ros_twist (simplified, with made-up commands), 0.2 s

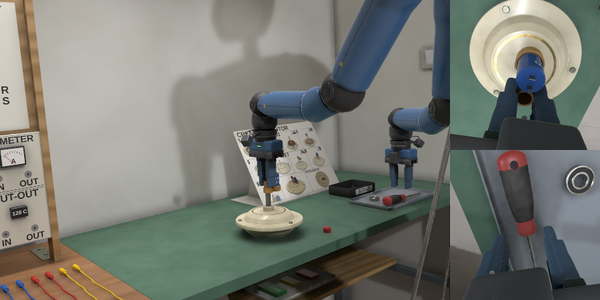R 279 -500 65, 0 0 -100, 93 -36 0, 42. L 551 -38 153, 0 0 -100, -95 32 0, 20. Base. Camera -78 1168 438, 53 -84 -14, -85 -53 -6

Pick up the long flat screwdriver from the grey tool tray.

right_twist: {linear: {x: 0.012, y: 0.020, z: -0.111}, angular: {x: 0.01, y: 0.01, z: 0.03}}
right_gripper: {position: 0.042}
left_twist: {linear: {x: -0.021, y: 0.053, z: 0.120}, angular: {x: 0.00, y: 0.00, z: 0.00}}
left_gripper: {position: 0.000}
cmd_vel: {linear: {x: 0.000, y: 0.000}, angular: {z: 0.00}}
